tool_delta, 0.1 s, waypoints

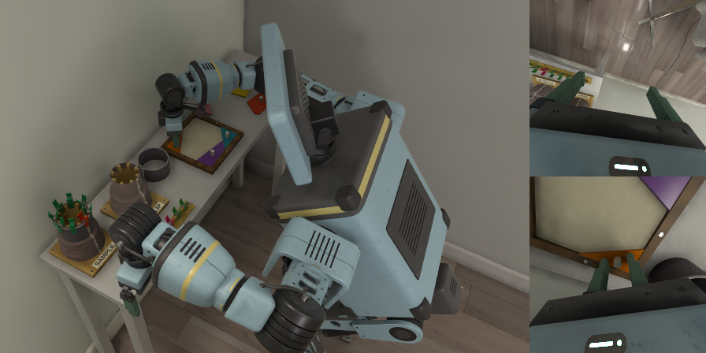R -220 1238 1166, 0 100 0, 16 0 -99, 32. L -185 985 519, 0 100 0, -37 0 -93, 110. Base. Camera 1267, 4 77 64, 100 -5 0

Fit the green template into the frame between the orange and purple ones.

R503496479500500500501 B500500500
